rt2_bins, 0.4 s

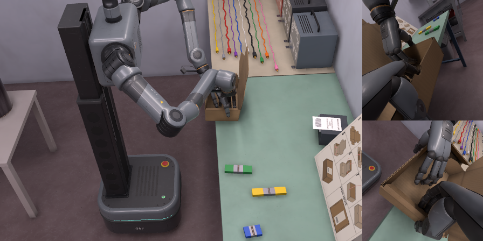R 500 -84 841, 9 -34 -94, 7 94 -33, 27, tips 15 25 122, 26 68 124, 6 69 124, -15 69 121. L 426 42 810, 5 -15 -99, -60 78 -15, 96, tips 17 18 119, 29 -107 123, 6 -106 125, -18 -112 119. Base. Camera 409 -1508 2181, -6 72 -69, 100 2 -7

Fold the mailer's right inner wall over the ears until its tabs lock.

0 128 128 128 128 128 128 222 127 122 131 128 129 129 128 128 127 128 128 128 128 127 128 128 127 128 0 128 128 128 128 128 128 128 125 126 128 128 128 128 128 128
